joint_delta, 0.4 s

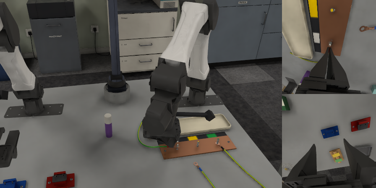R joints 0 27 73 82 89 -1, 399 -296 115, -4 2 -100, -3 100 2, 75. L joints 33 19 104 63 80 -62, 313 149 27, -19 -9 -98, 98 -9 -18, 4. Camera 907 -19 594, -84 10 -54, 12 99 1

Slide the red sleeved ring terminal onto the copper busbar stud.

L504500520472507503496
